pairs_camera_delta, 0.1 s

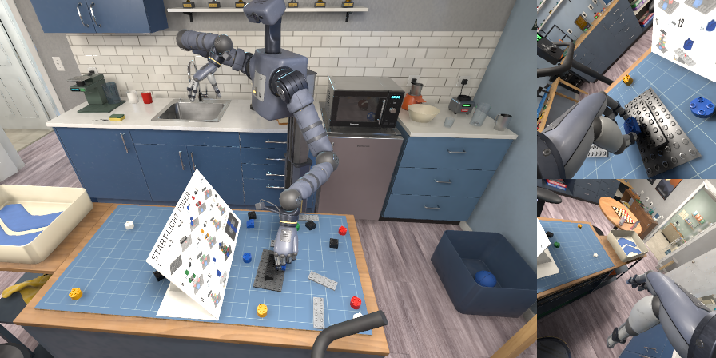R -270 -354 1155, 1 82 57, -91 24 -33, 96, tips 15 -12 123, 21 106 124, 4 106 125, -13 107 122, -28 104 102. L 42 285 917, 2 82 58, 18 -57 80, 14, tips 15 -26 124, 16 -66 125, 6 -45 63, -10 -43 56, -22 -42 51. Base. Camera 819, -1 -82 -57

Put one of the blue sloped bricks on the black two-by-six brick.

R: position x=+0 y=+0 z=+0 | L: position x=-1 y=+11 z=+8 rotation rx=+0.0 ry=+0.0 rz=+0.0 grip=-14 thumb thumb_x=+5 thumb_y=-37 thumb_z=-16 index index_x=+6 index_y=+36 index_z=-18 middle middle_x=+0 middle_y=+1 middle_z=+1 ring ring_x=+0 ring_y=+0 ring_z=+0 little little_x=+1 little_y=+0 little_z=+1 | base forward=+0 left=+0 turn_left=+0.0
